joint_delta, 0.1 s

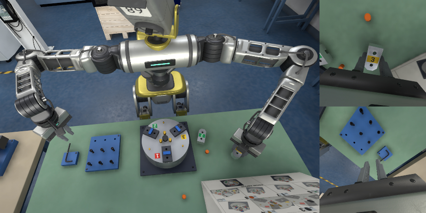R joints 81 98 -73 126 -84 97 -30, 289 -400 182, -1 0 -100, 86 -52 0, 20. L joints 97 68 -117 114 -96 70 -3, 380 309 44, 0 0 -100, 76 65 0, 35. Torso joints 394. Base. Camera 610 -21 757, -59 0 -81, 9 99 -6

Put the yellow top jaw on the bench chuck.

L523478524566510540567490 B500500500
